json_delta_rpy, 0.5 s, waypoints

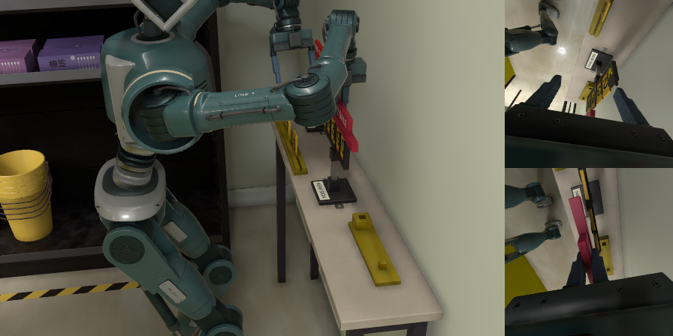R 458 -80 1075, 0 0 -100, 100 0 0, 11. L 394 151 1077, 8 -39 -92, 99 13 3, 90. Base. Camera 112 -1372 1674, 9 86 -50, 99 -12 -3

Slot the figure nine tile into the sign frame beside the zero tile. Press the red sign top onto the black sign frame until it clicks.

{"right": {"position": {"x": -0.5, "y": 79.7, "z": -13.9}, "rotation": {"roll": 0.1, "pitch": -0.2, "yaw": 0.0}, "grip": 0.00}, "left": {"position": {"x": -29.8, "y": 64.6, "z": 10.7}, "rotation": {"roll": -8.8, "pitch": -0.3, "yaw": 2.6}}, "base": {"forward": 0.0, "left": 0.1, "turn_left": 0.0}}
